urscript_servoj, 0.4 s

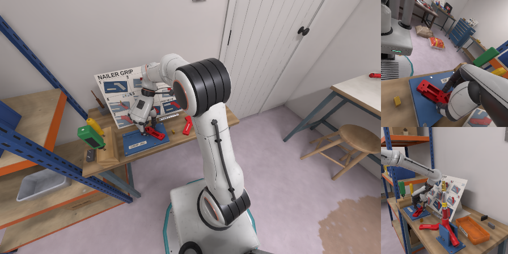R joints -14 24 93 0 102 -161, 496 219 40, 0 0 -100, -70 71 0, 17, tips 22 40 176, 22 93 178, 9 64 89, -14 61 80, -31 59 72. Torso joints 315. Base. Camera 13 135 615, 59 -18 -78, -29 -96 0
servoj([-0.2458, 0.4127, 1.6312, 0.0002, 1.7825, -2.8159])
rq_move(223)
set_thumb([0.022, 0.040, 0.176])
set_index([0.022, 0.093, 0.178])
set_middle([0.009, 0.064, 0.089])
set_ring([-0.014, 0.061, 0.080])
set_little([-0.031, 0.059, 0.072])
set_torso([0.315])
set_base([0.000, 0.000, 0.0000])

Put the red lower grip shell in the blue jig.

servoj([-0.2462, 0.4146, 1.6322, 0.0009, 1.7768, -2.8150])
rq_move(218)
set_thumb([0.022, 0.038, 0.176])
set_index([0.022, 0.095, 0.178])
set_ring([-0.014, 0.061, 0.079])
set_base([0.000, 0.000, -0.0001])
